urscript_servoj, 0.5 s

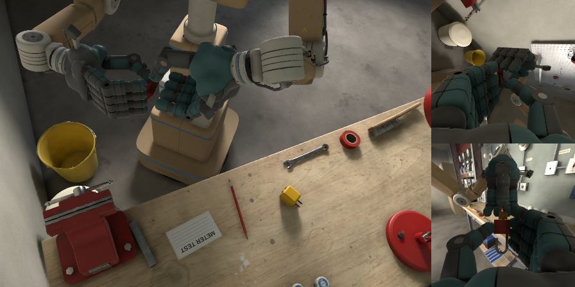R joints 24 6 82 94 -87 15, 514 35 1141, -4 100 -2, 100 4 0, 32, tips 0 -33 180, 43 25 183, 14 25 183, -14 25 183, -43 25 183. L joints 30 26 104 83 -98 135, 509 95 1185, 5 -81 -58, 4 -58 81, 20, tips 0 24 180, 43 -21 183, 14 -21 183, -14 -21 183, -43 -21 183. Torso joints 663. Camera 916 290 1707, -51 -7 -86, -34 93 13
servoj([0.4175, 0.0973, 1.4356, 1.6489, -1.5104, 0.2535]) # right
rq_move(202) # right
set_thumb([0.000, -0.033, 0.180]) # right
set_index([0.043, 0.025, 0.183]) # right
set_middle([0.014, 0.025, 0.183]) # right
set_ring([-0.014, 0.025, 0.183]) # right
set_little([-0.043, 0.025, 0.183]) # right
servoj([0.5224, 0.4518, 1.8233, 1.4472, -1.7162, 2.3531]) # left
rq_move(223) # left
set_thumb([0.000, 0.024, 0.180]) # left
set_index([0.043, -0.021, 0.183]) # left
set_middle([0.014, -0.021, 0.183]) # left
set_ring([-0.014, -0.021, 0.183]) # left
set_little([-0.043, -0.021, 0.183]) # left
set_torso([0.663])

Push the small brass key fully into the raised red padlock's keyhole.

servoj([0.4022, 0.0427, 1.2061, 1.9284, -1.5029, -0.0046]) # right
rq_move(226) # right
set_thumb([0.000, -0.009, 0.172]) # right
set_index([0.043, 0.014, 0.180]) # right
set_middle([0.014, 0.011, 0.177]) # right
set_ring([-0.014, 0.010, 0.177]) # right
set_little([-0.043, 0.014, 0.180]) # right
servoj([0.5662, 0.4342, 1.8401, 1.4128, -1.7642, 2.4077]) # left
rq_move(235) # left
set_thumb([0.000, 0.018, 0.179]) # left
set_index([0.043, -0.018, 0.183]) # left
set_middle([0.014, -0.018, 0.183]) # left
set_ring([-0.014, -0.018, 0.183]) # left
set_little([-0.043, -0.018, 0.183]) # left
